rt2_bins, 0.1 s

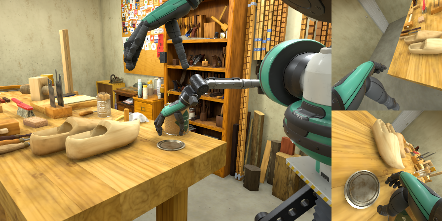R 397 -411 33, -1 -17 -99, 99 -10 1, 66, tips 15 6 124, 21 87 126, 4 87 125, -12 88 122, -27 90 109. L 430 -30 322, 0 0 -100, -100 0 0, 96, tips 15 12 123, 21 -106 124, 4 -106 125, -13 -107 122, -28 -104 102. Camera 412 525 355, 0 -97 -24, -100 0 0

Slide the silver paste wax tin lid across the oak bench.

0 128 128 126 128 128 128 63 128 128 128 128 128 128 128 128 128 128 128 128 128 128 128 128 128 128 128 128 128 0 128 128 128 128 128 128 128 128 128 128 128 128 128 128 128
